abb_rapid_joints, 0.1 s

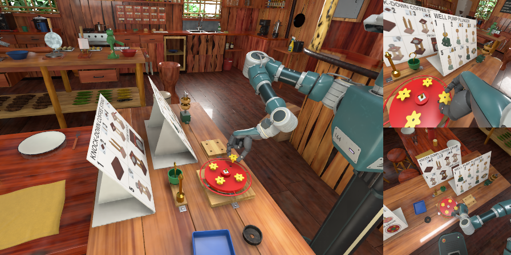R joints 102 33 -114 138 -135 94 -22, 441 -37 101, 28 30 -91, 76 -65 2, 16, tips 15 25 124, 15 66 126, 7 45 63, -10 43 56, -22 42 51. Torso joints 684. Base. Camera 587 576 593, 3 -85 -52, -100 -6 4
MoveAbsJ [101.7,32.8,-113.5,138.1,-135.1,94.0,-22.0], vmax, fine, tool0;
g_MoveTo 15.7;
Set_thumb [15.1,24.7,124.0];
Set_index [15.2,66.0,125.7];
Set_middle [6.7,44.9,62.7];
Set_ring [-10.0,43.0,55.8];
Set_little [-21.8,41.5,51.1];
Set_torso [683.8];
Set_base [0.0,0.0,0.0];

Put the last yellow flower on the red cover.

MoveAbsJ [101.5,32.5,-113.5,137.8,-135.2,94.0,-21.9], vmax, fine, tool0;
g_MoveTo 0.8;
Set_thumb [16.1,36.8,121.2];
Set_index [17.0,54.6,122.6];
Set_middle [6.7,44.4,63.0];
Set_ring [-10.1,43.3,55.6];
Set_little [-21.3,41.0,51.5];
